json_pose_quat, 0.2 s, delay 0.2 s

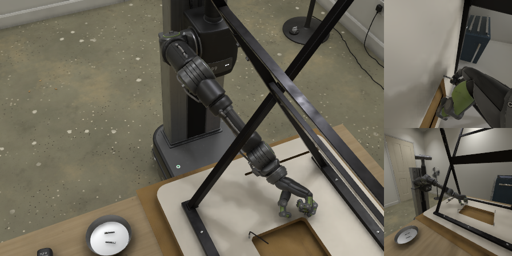R 739 -38 56, 77 -31 -55, 37 93 -1, 29, tips 19 20 98, 19 81 97, 7 50 70, -12 46 64, -26 44 58. Camera 1248 -621 1218, -61 28 -74, 40 92 1
{"arm": {"position": [0.739, -0.038, 0.056], "rotation": [0.463, 0.164, 0.866, -0.092], "gripper": 0.029, "thumb": [0.019, 0.020, 0.098], "index": [0.019, 0.081, 0.097], "middle": [0.007, 0.050, 0.070], "ring": [-0.012, 0.046, 0.064], "little": [-0.026, 0.044, 0.058]}}

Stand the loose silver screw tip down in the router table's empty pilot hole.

{"arm": {"position": [0.702, -0.047, 0.078], "rotation": [0.464, 0.165, 0.866, -0.092], "middle": [0.007, 0.050, 0.071], "little": [-0.026, 0.044, 0.057]}}
